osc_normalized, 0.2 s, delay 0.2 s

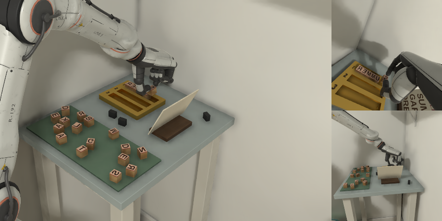R 764 50 54, 14 -2 -99, 96 -23 14, 7, tips 25 47 155, 25 86 157, 9 64 89, -14 61 79, -31 59 72. Camera -270 -539 769, 74 38 -55, 49 -87 6

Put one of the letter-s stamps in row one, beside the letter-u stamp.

[-0.004, -0.002, -0.037, 0.024, -0.006, -0.014, 1.00, 0.000, 0.000, 0.000, 0.000, 0.000, 0.000, 0.000, 0.000, 0.000, 0.000, 0.000, 0.000, 0.000, 0.000, 0.000]
